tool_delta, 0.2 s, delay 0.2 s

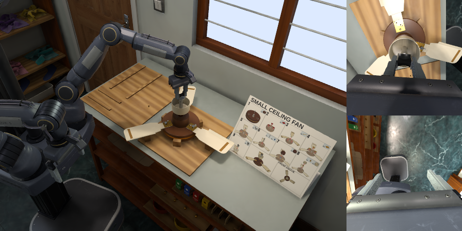R -345 801 602, 0 100 0, -39 0 -92, 110. L 30 944 1121, 0 100 1, -88 0 -48, 33. Base. Camera 1201, -1 69 72, 100 1 0

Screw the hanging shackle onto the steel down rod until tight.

R500500500500500500500 L500500500499501552515 B500500500
